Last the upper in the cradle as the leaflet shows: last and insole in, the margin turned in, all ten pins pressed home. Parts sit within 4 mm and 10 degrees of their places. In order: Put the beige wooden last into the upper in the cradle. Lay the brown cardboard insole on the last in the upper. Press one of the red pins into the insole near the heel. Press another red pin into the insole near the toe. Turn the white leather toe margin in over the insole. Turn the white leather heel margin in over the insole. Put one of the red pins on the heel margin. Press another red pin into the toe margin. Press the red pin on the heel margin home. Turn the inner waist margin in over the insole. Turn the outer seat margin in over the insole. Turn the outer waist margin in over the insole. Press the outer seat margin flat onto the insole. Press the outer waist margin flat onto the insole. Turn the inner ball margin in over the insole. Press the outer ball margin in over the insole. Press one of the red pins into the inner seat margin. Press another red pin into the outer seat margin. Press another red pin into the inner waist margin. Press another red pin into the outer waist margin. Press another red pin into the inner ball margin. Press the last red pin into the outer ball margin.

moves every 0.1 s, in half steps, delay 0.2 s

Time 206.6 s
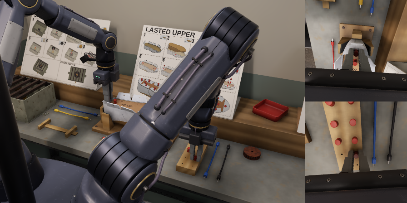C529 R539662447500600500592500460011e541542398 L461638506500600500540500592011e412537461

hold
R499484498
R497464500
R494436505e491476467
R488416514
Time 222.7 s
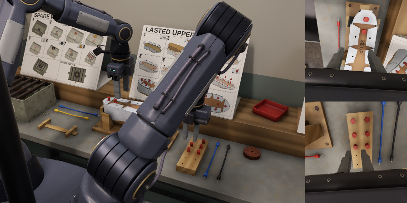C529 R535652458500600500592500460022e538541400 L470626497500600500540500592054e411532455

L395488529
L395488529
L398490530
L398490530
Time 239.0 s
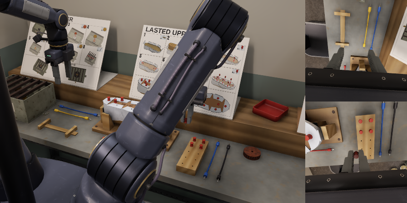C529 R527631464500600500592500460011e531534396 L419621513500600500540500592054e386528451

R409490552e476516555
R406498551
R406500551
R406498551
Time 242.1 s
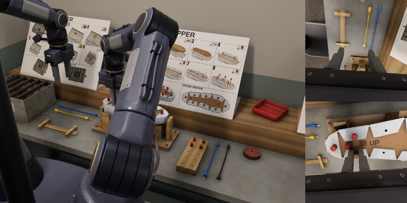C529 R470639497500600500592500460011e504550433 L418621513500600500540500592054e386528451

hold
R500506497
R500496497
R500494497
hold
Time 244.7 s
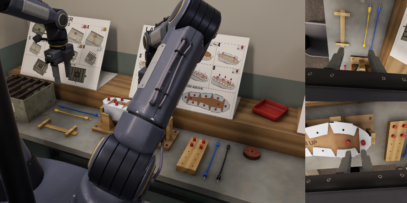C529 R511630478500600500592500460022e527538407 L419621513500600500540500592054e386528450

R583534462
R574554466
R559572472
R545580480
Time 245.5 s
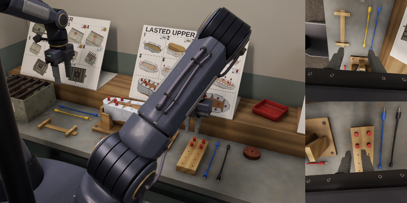C529 R538651466500600500592500460022e539545404 L419621513500600500540500592054e386528450

hold
hold
R500506500
R500516500
R499528498
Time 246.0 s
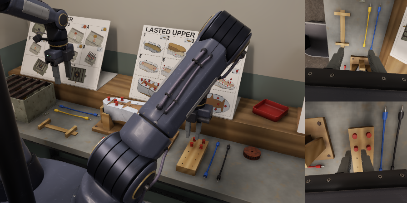C529 R538653466500600500592500460022e540546405 L419621513500600500540500592054e386528450

R499534498
R499530498
R500522497
R500510497
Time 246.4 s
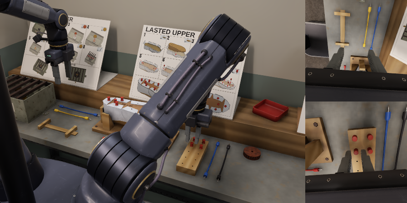C529 R538660466500600500592500460022e540549408 L419621513500600500540500592054e386528450

hold
hold
R499498498502500499478
hold
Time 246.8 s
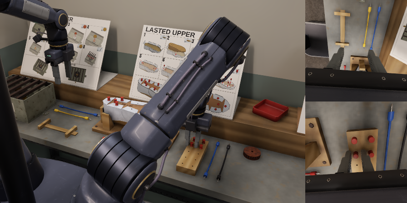C529 R538662466500600500592500460022e541550408 L419621513500600500540500592054e386528450

hold
hold
hold
hold
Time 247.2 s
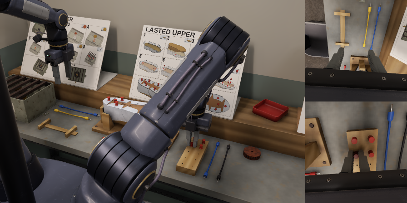C529 R538662466501600500592500460011e540549408 L419621513500600500540500592054e386528450

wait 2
R499484498
R499462498
R494432502e496474474
R488410507
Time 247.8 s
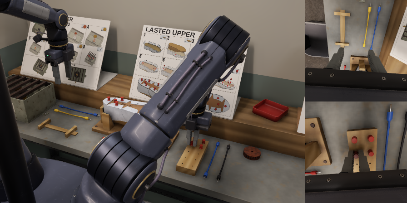C529 R538658466500600501592500460011e540547407 L419621513500600500540500592054e386528450

R478396514
R465398523
R454410531498500501500
R442422540
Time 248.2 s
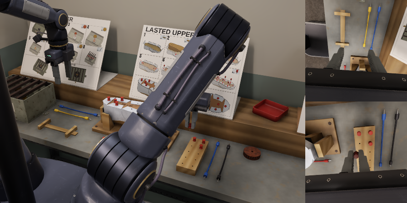C529 R532636470501600501592500460011e536540401 L419621513500600500540500592054e386528451

R428446550
R417472556
R412490559
R410496560
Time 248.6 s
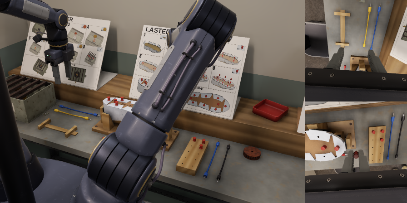C529 R519626480500600500592500460011e529539407 L419621513500600500540500592054e386528451

R410498560e460530564
R410500560
R415508557
R423514551
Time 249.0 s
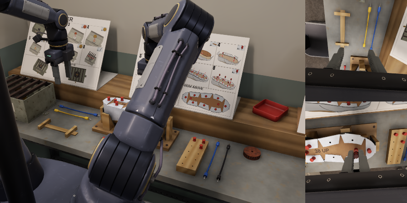C529 R500626493500600500592500460011e520544421 L419621513500600500540500592054e386528450

R452524533
R482530513
R497522502
hold
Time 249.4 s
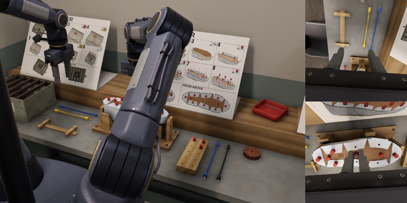C529 R489631501500600500592500460011e512550429 L418621513500600500540500592054e386528450

hold
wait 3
R502498496
hold
hold
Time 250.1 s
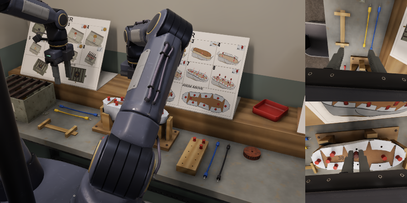C529 R489632501500600500592500460011e512550430 L418621513500600500540500592054e385528450

hold
R500508497
R502518496
R502522496
R500518497
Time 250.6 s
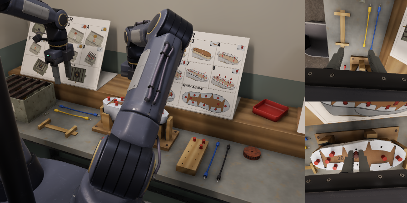C529 R489634501500600500592500460011e513551430 L418621513500600500540500592054e386528450

R500512497
hold
hold
hold
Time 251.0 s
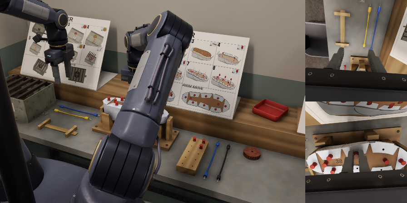C529 R489637501500600500592500460011e513552431 L418621513500600500540500592054e386528450

R500516497
R500532497
R500526497
hold
R501520494
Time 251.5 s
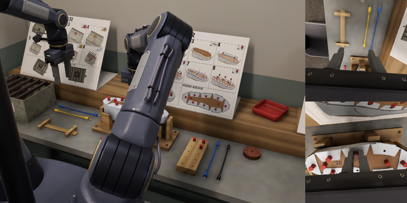C529 R489639501500600501592500460011e513552431 L418621513500600500540500592054e386528451

hold
R501516494
R501506494
R501496494
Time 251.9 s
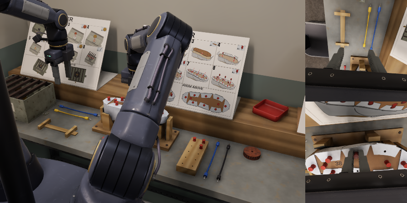C529 R489639501500600501592500460011e513553431 L418621513500600500540500592054e386528451

R501494494
R501494494
hold
hold
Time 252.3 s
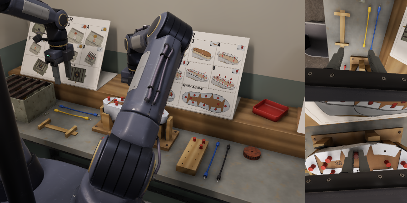C529 R489639501500600500592500460011e513552431 L418621513500600500540500592054e385528450

R502494496500500500511
hold
hold
hold
hold
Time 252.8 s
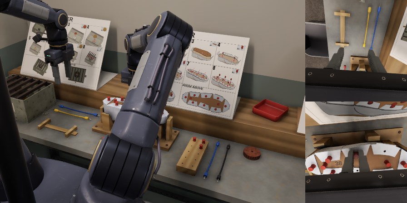C529 R489639501500600501592500460011e513552431 L418621513500600500540500592054e385528450

hold
R500496497
hold
R499498498
R500482497
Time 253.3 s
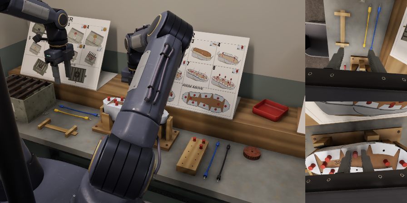C529 R489638501500600501592500460022e513552431 L419621513500600500540500592054e386528450

R504468495
R524460482
R548462467e537476466
R571476451
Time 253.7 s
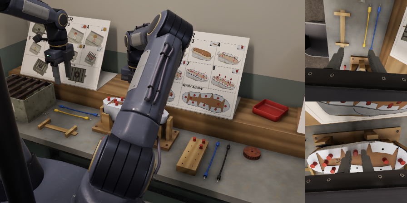C529 R490634500500600500592500460022e514549428 L418621513500600500540500592054e386528450

R584492442
R590498437
R591498438
R591500438
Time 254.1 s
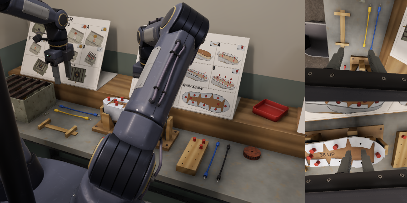C529 R507630489500600501592500460022e524543417 L419621513500600500540500592054e386528451

R588504438
R585514440
R584526442
R579544445e539512469
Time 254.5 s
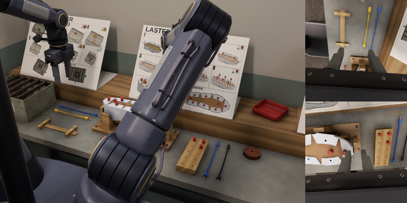C529 R524631477500600501592500460022e532539405 L419621513500600500540500592054e386528451

R572558450
R563570457
R550572464
R529558479
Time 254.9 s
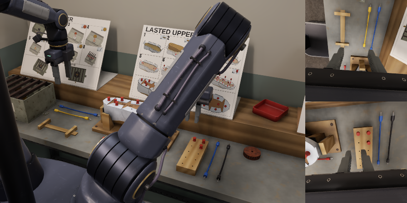C529 R542644465500600501592500460022e540542399 L419621513500600500540500592054e386528451

R512542489
R502522496
hold
R499498498500500500500
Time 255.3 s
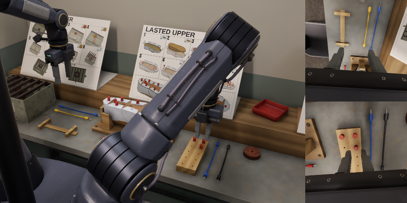C529 R546653462500600500592500460022e543546401 L419621513500600500540500592054e386528451

hold
hold
R500506500
R500516500
R499528498
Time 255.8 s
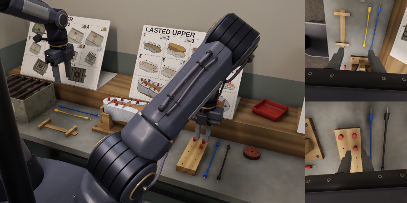C529 R546654462500600500592500460022e543546401 L419621513500600500540500592054e386528451

R499532498
R499528498
R499522498
hold
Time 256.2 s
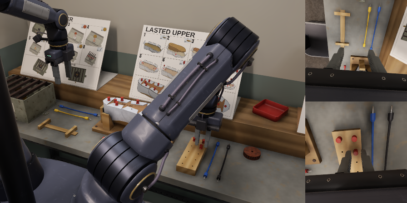C529 R546660462500600500592500460022e544549404 L419621513500600500540500592054e386528451

R499502498
hold
R499500498500500500478
hold
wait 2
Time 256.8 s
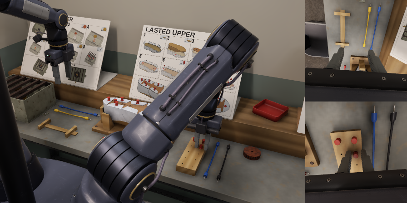C529 R546662462500600500592500460022e544550404 L419621513500600500540500592054e386528451

hold
hold
hold
hold
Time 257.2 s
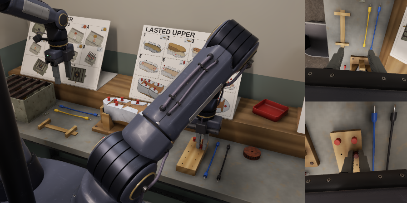C529 R546662462500600500592500460011e544550404 L419621513500600500540500592054e386528451

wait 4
R497498500
hold
hold
hold
R499484498
R499466498
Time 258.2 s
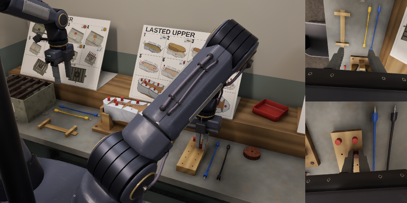C529 R546662463500600500592500460011e544550405 L419621513500600500540500592054e386528451

R494440502
R486420505
R469412512
R451414518
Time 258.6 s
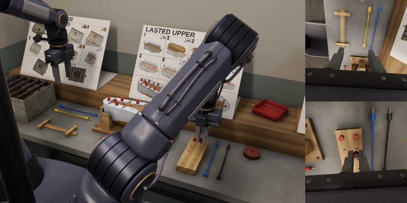C529 R544651463500600500592500460011e541544401 L419621513500600500540500592054e386528451

R440418524e474474494
R434422525
R428436527
R420450533
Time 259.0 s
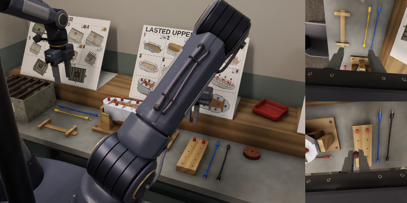C529 R533633468500600500592500460011e535538399 L419621513500600500540500592054e386528451

R413470536
R408484537
R407496535
R404498538
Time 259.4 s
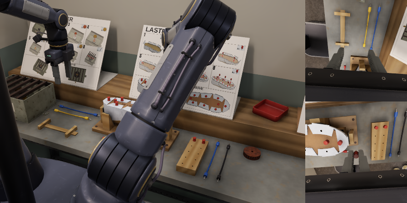C529 R515626476500600500592500460011e528537405 L419621513500600500540500592054e386528451

R404500538
R407500538e462520553
R414508535e463524551
R422516532
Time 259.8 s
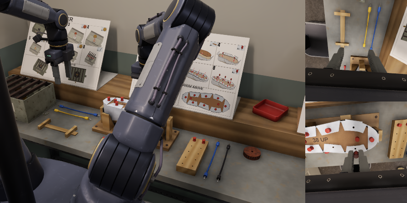C529 R493626486500600500592500460011e520539416 L419621513500600500540500592054e386528451

R450524519
R482526506
R497518500
R500506497
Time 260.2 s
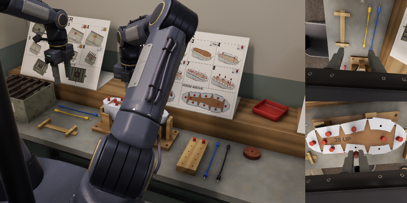C529 R484631490500600500592500460011e514543423 L418621513500600500540500592054e386528451

hold
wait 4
R503498498
hold
hold
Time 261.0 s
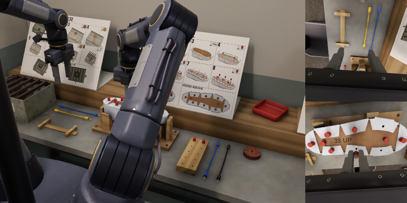C529 R484632490500600500592500460011e514543423 L418621513500600500540500592054e386528451

hold
R499508496
R498516497
R499522496
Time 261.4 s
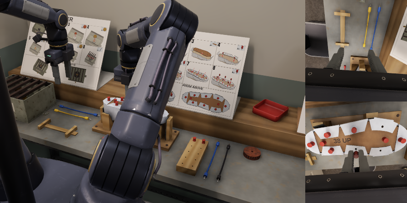C529 R484633489500600500592500460011e514543423 L419621513500600500540500592054e386528451

R499520496
R500512497
hold
hold
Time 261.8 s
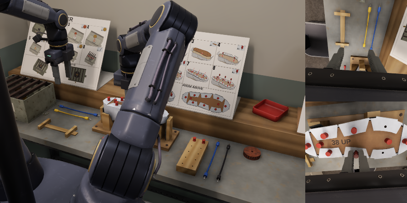C529 R484636489500600500592500460011e514545424 L419621513500600500540500592054e386528451

R500498497
R500502497
R500516497
R500530497
R500524497
